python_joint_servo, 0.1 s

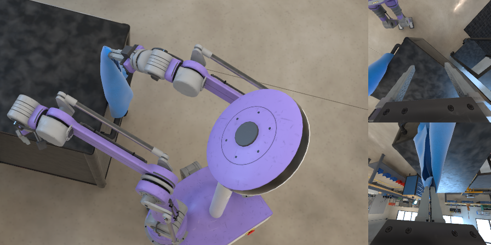R joints -32 -8 71 -17 37 17, 467 81 1229, 68 28 -68, -39 92 0, 3. L joints 32 5 69 4 83 -32, 367 402 1159, 0 0 -100, 0 100 0, 80. Torso joints 282. Camera -129 363 2676, 19 -24 -95, -53 -84 10
right.servo_j([-0.566, -0.132, 1.244, -0.293, 0.644, 0.289])
right.gripper.move(0.003)
left.servo_j([0.559, 0.084, 1.197, 0.074, 1.451, -0.564])
left.gripper.move(0.080)
torso.move(0.282)

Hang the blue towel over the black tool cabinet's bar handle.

right.servo_j([-0.567, -0.070, 1.339, -0.270, 0.698, 0.273])
right.gripper.move(0.005)
left.servo_j([0.559, 0.083, 1.196, 0.075, 1.451, -0.564])
